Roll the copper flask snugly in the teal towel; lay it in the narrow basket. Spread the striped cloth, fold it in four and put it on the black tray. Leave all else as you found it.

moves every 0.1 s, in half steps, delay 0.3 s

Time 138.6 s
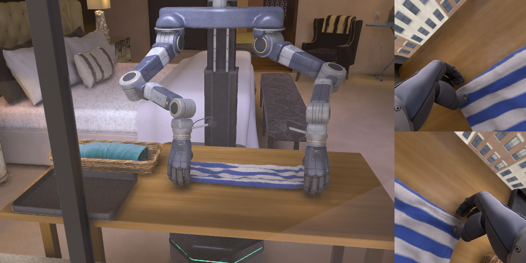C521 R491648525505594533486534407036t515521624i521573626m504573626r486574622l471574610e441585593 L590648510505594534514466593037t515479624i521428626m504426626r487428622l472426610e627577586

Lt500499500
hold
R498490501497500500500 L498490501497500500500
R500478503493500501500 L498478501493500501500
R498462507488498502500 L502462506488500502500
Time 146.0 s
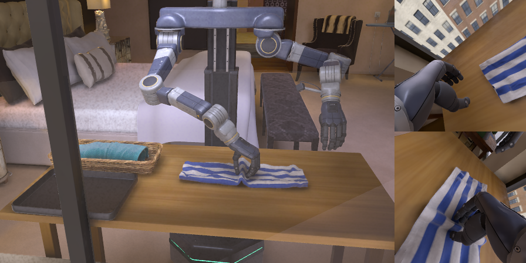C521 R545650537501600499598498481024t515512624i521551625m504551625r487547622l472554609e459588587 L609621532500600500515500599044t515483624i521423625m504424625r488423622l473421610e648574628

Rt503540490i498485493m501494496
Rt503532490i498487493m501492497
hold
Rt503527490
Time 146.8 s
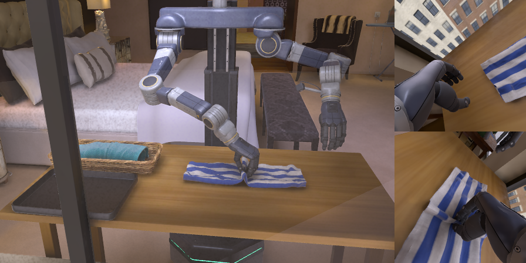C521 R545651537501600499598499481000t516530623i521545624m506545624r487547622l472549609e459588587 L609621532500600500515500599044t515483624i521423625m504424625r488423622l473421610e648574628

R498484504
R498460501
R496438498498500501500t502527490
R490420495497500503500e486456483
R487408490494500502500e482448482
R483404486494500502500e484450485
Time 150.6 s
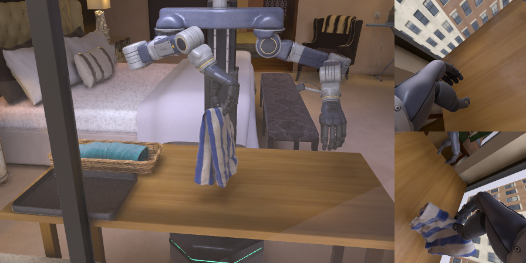C521 R522585512496597476599500483000t516531623i521546624m507546625r487547622l472549609e448554581 L609621531500600500515500599044t515483624i521423625m504424625r488423622l473421610e648574628

B506474501
B509463501
B512453500
B514446500
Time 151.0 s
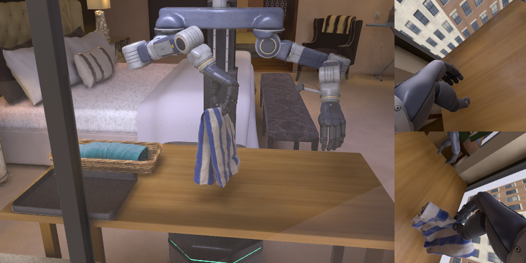C521 R521585512495597476599501483000t516531623i521546624m507546625r487547622l472549609e445554581 L607621531499600500515500599044t515483624i521423625m504424625r488423622l473421610e645574628

B515442501
B515439502
B515439501
B514440501
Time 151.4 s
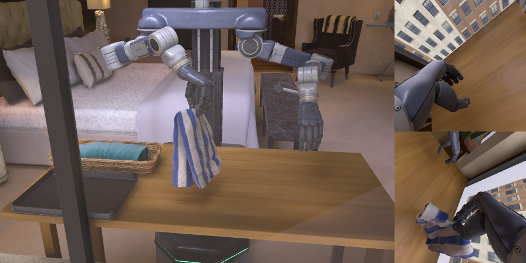C521 R499585510496597476599500483000t516531623i521546624m507546625r487547622l472549609e425554579 L586621530500600500515500599044t515483624i521423625m504424625r488423622l473421610e625574626

B513444501
B512450501
B510459500
B508468500
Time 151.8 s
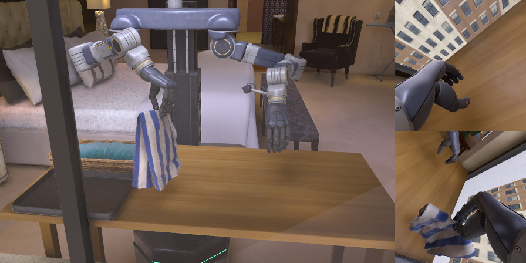C521 R473585508496597476599500483000t516531623i521546624m507546625r487547622l472549609e398554576 L559621528500600500514500599044t515483624i521423625m504424625r488423622l473421610e598574624

B505479500
B502491501
hold
hold
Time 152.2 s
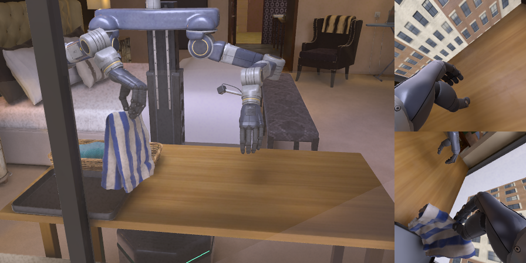C521 R453585506496597476599500484000t516531623i521546624m507546625r487547622l472549609e379554575 L539621526500600500514500599044t515483624i521423625m504424625r488423622l473421610e578574623

hold
hold
hold
hold
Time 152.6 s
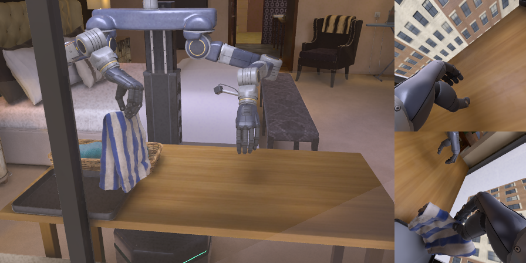C521 R452585506496597476599500484000t516531623i521546624m507546625r487547622l472549609e377554574 L538621526500600500514500599044t515483624i521423625m504424625r488423622l473421610e576574623

hold
hold
hold
hold
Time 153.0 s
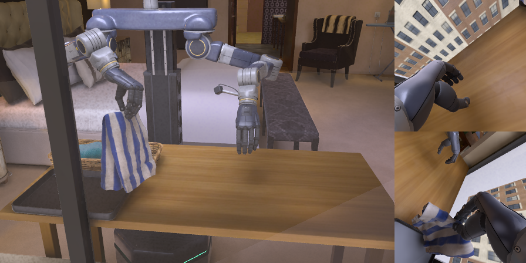C521 R451585506496597476599500484000t516531623i521546624m507546625r487547622l472549609e377554574 L537621526500600500514500599044t515483624i521423625m504424625r488423622l473421610e576574623

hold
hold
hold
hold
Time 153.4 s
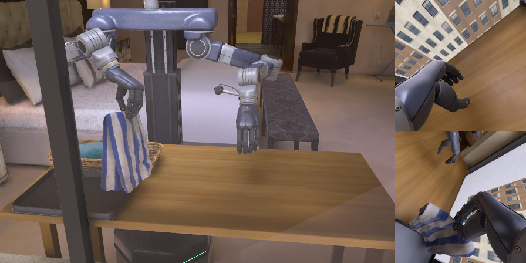C521 R452585506496597476599500484000t516531623i521546624m507546625r487547622l472549609e377554574 L538621526500600500514500599044t515483624i521423625m504424625r488423622l473421610e576574623

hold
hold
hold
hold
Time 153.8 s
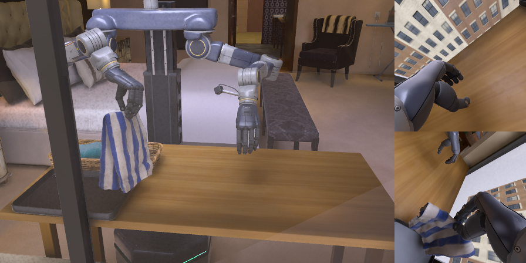C521 R451585506496597476599500484000t516531623i521546624m507546625r487547622l472549609e377554574 L538621526500600500514500599044t515483624i521423625m504424625r488423622l473421610e576574623

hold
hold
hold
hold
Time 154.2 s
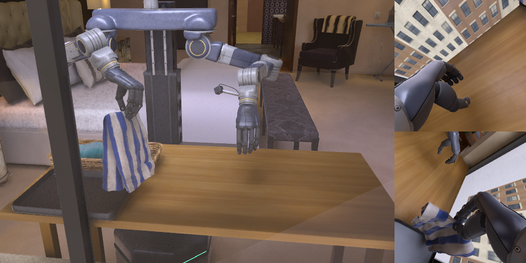C521 R451585506496597476599500484000t516531623i521546624m507546625r487547622l472549609e377554574 L538621526500600500514500599044t515483624i521423625m504424625r488423622l473421610e576574623

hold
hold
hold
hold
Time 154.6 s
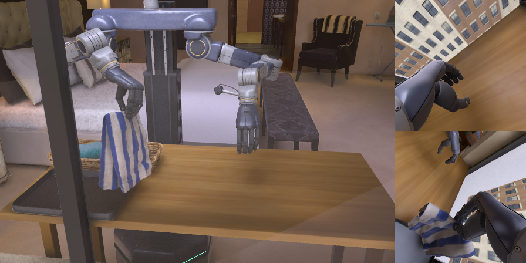C521 R451585506496597476599500484000t516531623i521546624m507546625r487547622l472549609e377554574 L538621526500600500514500599044t515483624i521423625m504424625r488423622l473421610e576574623

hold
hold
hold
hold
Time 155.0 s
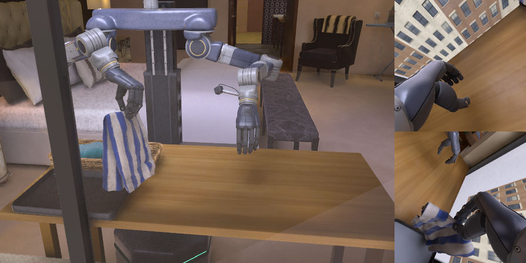C521 R451585506496597476599500484000t516531623i521546624m507546625r487547622l472549609e377554574 L538621526500600500514500599044t515483624i521423625m504424625r488423622l473421610e576574623

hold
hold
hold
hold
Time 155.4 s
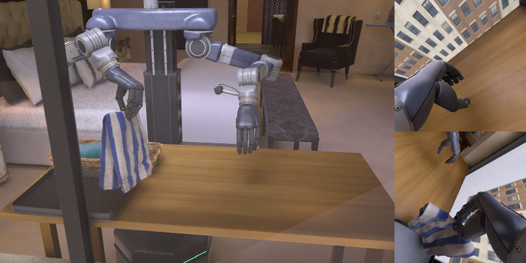C521 R451585506496597476599500484000t516531623i521546624m507546625r487547622l472549609e377554574 L538621526500600500514500599044t515483624i521423625m504424625r488423622l473421610e576574623

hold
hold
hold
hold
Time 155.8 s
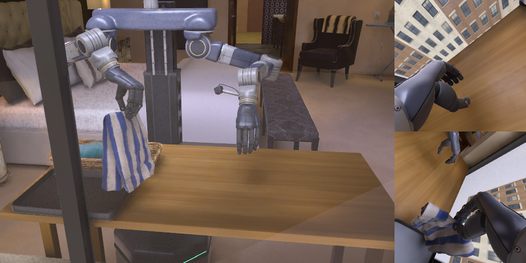C521 R451585506496597476599500484000t516531623i521546624m507546625r487547622l472549609e377554574 L538621526500600500514500599044t515483624i521423625m504424625r488423622l473421610e576574623

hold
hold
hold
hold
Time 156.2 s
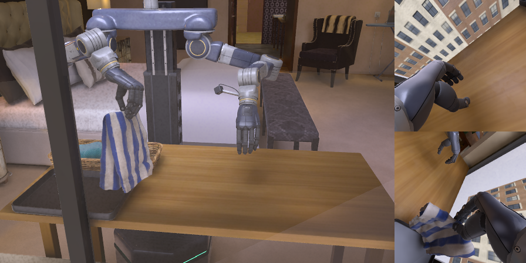C521 R451585506496597476599500484000t516531623i521546624m507546625r487547622l472549609e377554574 L538621526500600500514500599044t515483624i521423625m504424625r488423622l473421610e576574623

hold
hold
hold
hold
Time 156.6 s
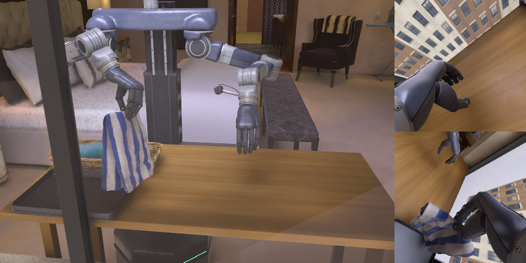C521 R451585506496597476599500484000t516531623i521546624m507546625r487547622l472549609e377554574 L538621526500600500514500599044t515483624i521423625m504424625r488423622l473421610e576574623

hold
R497506505499498496500
R494516508497498490500
R482528513494496484500
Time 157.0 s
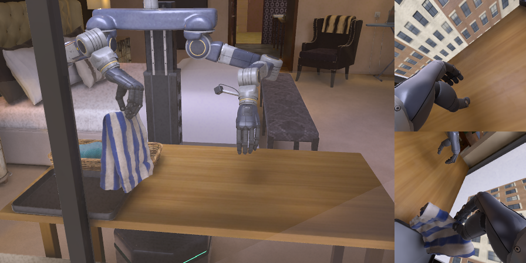C521 R451585506496597476599500484000t516531623i521546624m507546625r487547622l472549609e377554574 L538621526500600500514500599044t515483624i521423625m504424625r488423622l473421610e576574623

R470538517492494478500
R452542517492494475500
R435544513495494478500
R421546512495496485500e452556546
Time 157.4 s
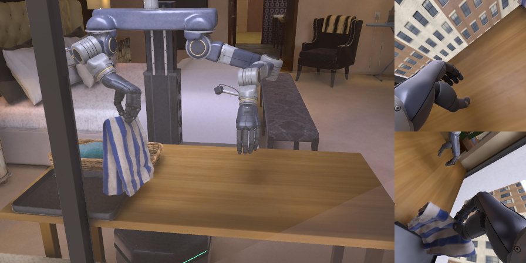C521 R450590508505596473599491486000t516531623i521546624m507546625r487547622l472549609e372559576 L538621526500600500514500599044t515483624i521423625m504424625r488423622l473421610e576574623

R415546512498496491500e458542543
R416548509e468536540
R419552506e476534536
R421558507e480530532
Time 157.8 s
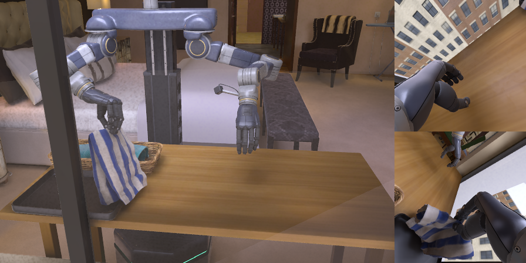C521 R435600510520593469597476490000t516531623i521546624m507546625r487547622l472549609e360575586 L538621526500600500514500599044t515483624i521423625m504424625r488423622l473421610e576574623

R426564505e486530530
R427566504e494530526
R430568504e495526522
R432568503e498522520
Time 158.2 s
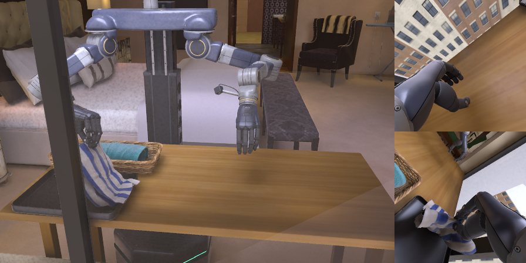C521 R418612511521593469597475491000t516531623i521546624m507546625r487547622l472549609e354583595 L538621526500600500514500599044t515483624i521423625m504424625r488423622l473421610e576574623

R432568503e502518514
R434568503e505516509
R437564504e507512502
R444556503e509508498
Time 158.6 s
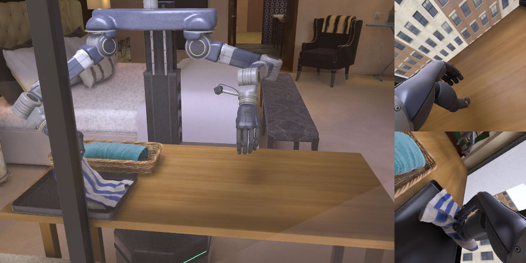C521 R402628512521593470597475491000t516531623i521546624m507546625r487547622l472549609e352589601 L538621526500600500514500599044t515483624i521423625m504424625r488423622l473421610e576574623

R452546502e508500494
R461534504
R469524503
R479514503
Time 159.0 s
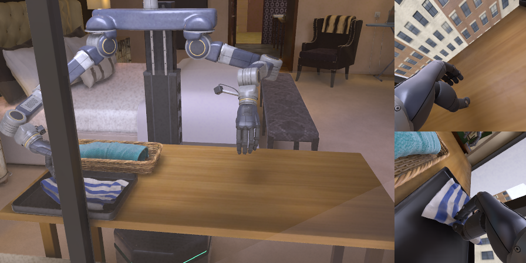C521 R389641512521593470596475491000t516531623i521546624m507546625r487547622l472549609e354592602 L537621526500600500514500599044t515483624i521423625m504424625r488423622l473421610e576574623

R487506503
R494502502
hold
hold
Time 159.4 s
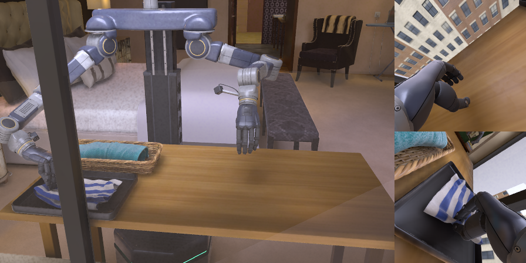C521 R383646512521593470597475491000t516531623i521546624m507546625r487547622l472549609e355592601 L537621526500600500514500599044t515483624i521423625m504424625r488423622l473421610e576574623

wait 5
Rt502523491i498489495m498495496r500502501l500502500
Rt500508498i500506501m498508500r500508501l498511501
R500498503t499492501i501523502m499522501r498525501l499522501
Rt499485501i500527502m499528502r499527500l500524500
Rt499482501i499523500m500520500r501519499
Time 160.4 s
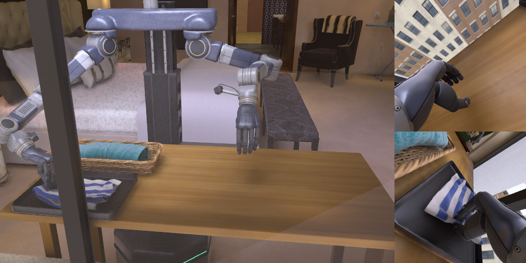C521 R383647512521593470597476491000t516531623i521546624m506546625r487547622l472550609e355592601 L537621526500600500514500599044t515483624i521423625m504424625r488423622l473421610e576574623

Rt500490500i499513499m499512499r501509499l501509499
Rt500497500l501505499
hold
hold
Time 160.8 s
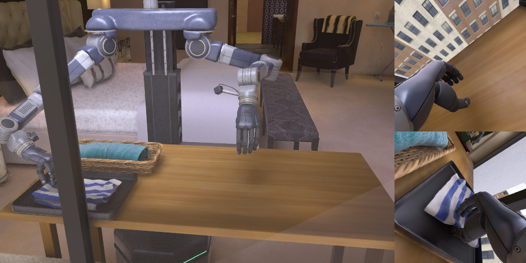C521 R383647512521593470597476491037t515520624i522571626m504572626r487574622l471574610e355592601 L537621526500600500514500599044t515483624i521423625m504424625r488423622l473421610e576574623

hold
R498496501
hold
R501496502
R501494502
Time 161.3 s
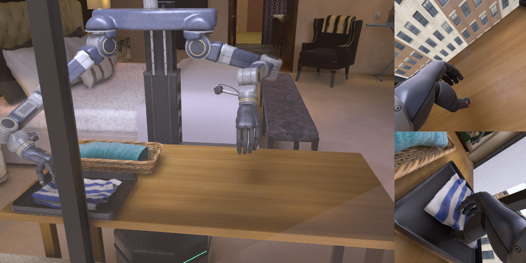C521 R383647512521593470597476491045t515517624i521577625m504577625r487577622l472579609e355592601 L537621526500600500514500599044t515483624i521423625m504424625r488423622l473421610e576574623

R500490503
R495482504
R494468505
R490452506500502500500
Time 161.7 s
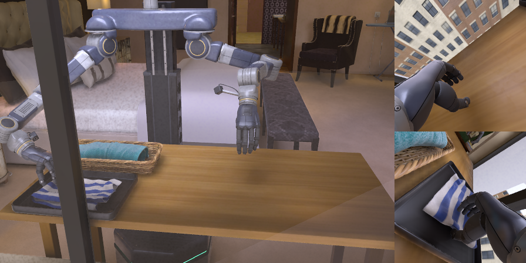C521 R383646512521593470597476491045t515517624i521577625m504577625r487577622l472579609e354591601 L537621526500600500514500599044t515483624i521423625m504424625r488423622l473421610e576574623

R489442512503506500500
R490440522504514502500
R492440533505522503500e461496549
R494442542508530503500e458496559
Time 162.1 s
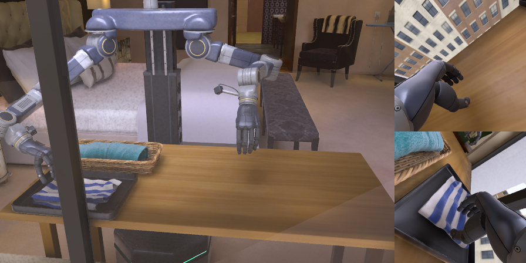C521 R382639513520593470597476491045t515517624i521577625m504577625r487577622l472579609e352590602 L537621526500600500514500599044t515483624i521423625m504424625r488423622l473421610e576574623

R495444549510534502500e463496561
R496446551510534502500
R496446551511534504500
R497446549511536504500
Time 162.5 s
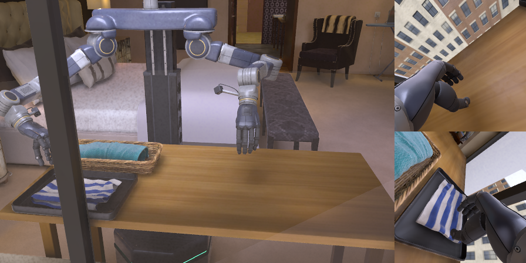C521 R380626519513595471594479474045t515517624i521577625m504577625r487577622l472579609e344589613 L537621526500600500514500599044t515483624i521423625m504424625r488423622l473421610e576574623

R496448548511534504500
R496452545511530504500e475470532
R497462537508526503500e480470523
R498474523506518500500e488480513
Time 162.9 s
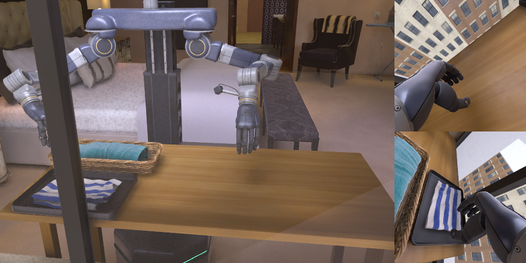C521 R378615530503597476584485449045t515517624i521577625m504577625r487577622l472579609e337587626 L537621526500600500514500599044t515483624i521423625m504424625r488423622l473421610e576574623

R499486514503510500500
hold
R500498503
hold
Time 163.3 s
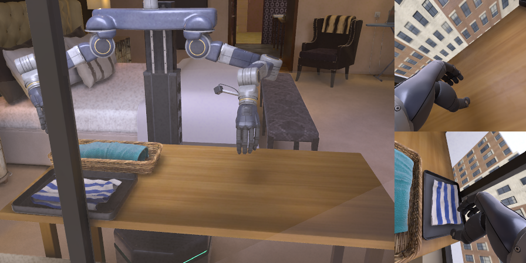C521 R377606538497598482573490432045t515517624i521577625m504577625r487577622l472579609e333582631 L537621526500600500514500599044t515483624i521423625m504424625r488423622l473421610e576574623

hold
hold
hold
hold
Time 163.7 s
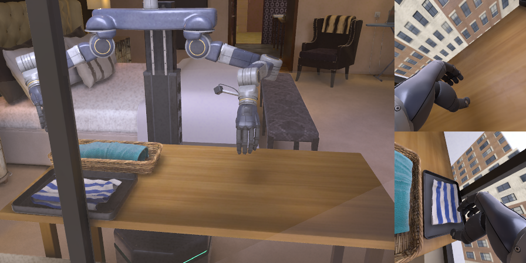C521 R377606538496598483572490431045t515517624i521577625m504577625r487577622l472579609e332581632 L537621526500600500514500599044t515483624i521423625m504424625r488423622l473421610e576574623

hold
hold
hold
hold
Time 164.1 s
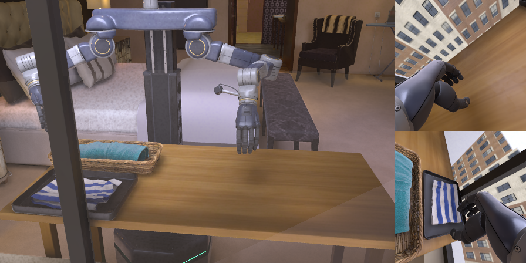C521 R377606538497598483572490431045t515517624i521577625m504577625r487577622l472579609e333581632 L537621526500600500514500599044t515483624i521423625m504424625r488423622l473421610e576574623

hold
hold
hold
hold
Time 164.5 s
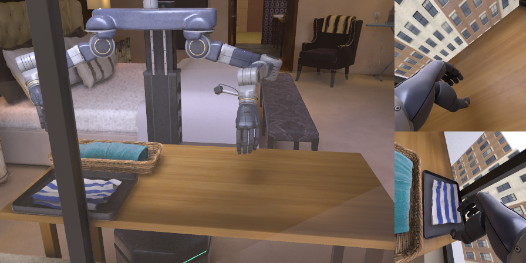C521 R377606538497598483572490431045t515517624i521577625m504577625r487577622l472579609e333581632 L537621526500600500514500599044t515483624i521423625m504424625r488423622l473421610e576574623

done
